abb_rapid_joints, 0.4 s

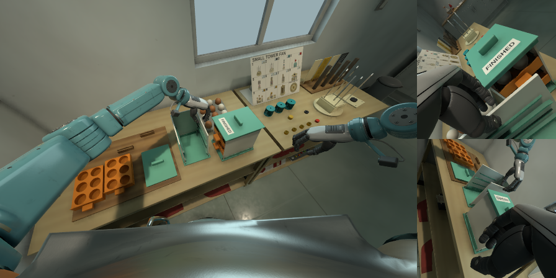R joints 2 104 -26 119 129 -31 -63, 340 -353 253, 3 2 -100, 51 86 3, 25, tips 15 27 125, 21 67 125, 5 67 125. L joints 67 14 -67 62 81 -58 -35, 553 6 202, 1 -3 -100, -31 95 -3, 19, tips 15 -30 124, 21 -63 125, 4 -64 125. Torso joints 409. Base. Head -3 55. Camera 110 -4 675, 57 -3 -82, -5 -100 0
T_ROB_R: MoveAbsJ [1.7,103.5,-26.1,119.3,128.7,-31.3,-62.6], vmax, fine, tool0;
T_ROB_R: g_MoveTo 25.3;
T_ROB_R: Set_thumb [14.7,26.6,124.7];
T_ROB_R: Set_index [20.9,66.6,125.3];
T_ROB_R: Set_middle [4.5,67.3,124.9];
T_ROB_L: MoveAbsJ [66.5,13.9,-67.2,62.4,81.0,-57.9,-35.2], vmax, fine, tool0;
T_ROB_L: g_MoveTo 18.6;
T_ROB_L: Set_thumb [15.2,-30.1,124.3];
T_ROB_L: Set_index [21.2,-63.3,125.1];
T_ROB_L: Set_middle [3.8,-64.0,124.9];
Set_torso [409.4];
Set_base [0.0,0.0,0.0];
Set_head [-3.1,54.9];

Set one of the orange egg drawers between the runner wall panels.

T_ROB_R: MoveAbsJ [1.6,103.5,-26.0,119.3,128.6,-31.3,-62.5], vmax, fine, tool0;
T_ROB_R: g_MoveTo 25.5;
T_ROB_R: Set_thumb [14.8,26.4,123.9];
T_ROB_R: Set_index [20.8,66.7,125.2];
T_ROB_R: Set_middle [4.6,67.3,124.9];
T_ROB_L: MoveAbsJ [67.5,24.8,-68.3,77.5,76.8,-57.3,-17.1], vmax, fine, tool0;
T_ROB_L: g_MoveTo 24.7;
T_ROB_L: Set_thumb [15.2,-27.1,124.3];
T_ROB_L: Set_index [21.2,-66.6,125.1];
T_ROB_L: Set_middle [3.8,-67.1,125.0];
Set_base [0.0,0.1,0.0];
